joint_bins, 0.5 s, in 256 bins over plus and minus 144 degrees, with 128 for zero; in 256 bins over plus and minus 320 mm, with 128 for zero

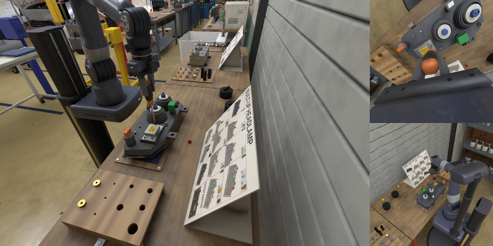R joints 28 13 96 0 71 168, 378 -172 1115, 0 0 -100, 28 96 0, 32. Torso joints 561. Base. Camera 649 -701 1417, -20 76 -63, 97 23 -3

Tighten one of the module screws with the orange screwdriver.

129 128 127 128 129 97 0 128 128 128 128
